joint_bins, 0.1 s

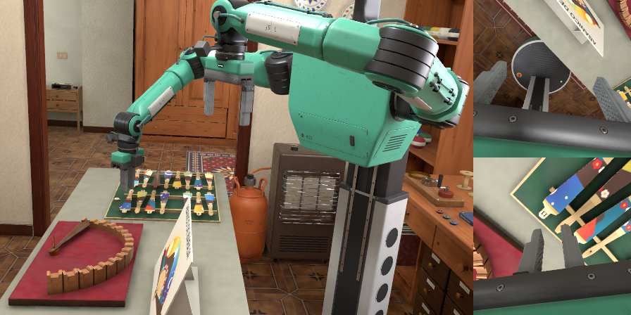R joints 64 87 -95 102 -98 61 87, 415 -568 107, 0 0 -100, -94 -35 0, 23. L joints 106 17 -86 99 107 -97 84, 498 -8 460, 0 0 -100, 0 -100 0, 110. Torso joints 751. Base. Camera 1213 806 672, -65 -70 -27, -74 66 7

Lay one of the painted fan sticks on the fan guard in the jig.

124 137 127 132 128 122 148 53 128 128 128 128 128 128 128 255 128 128 128 128
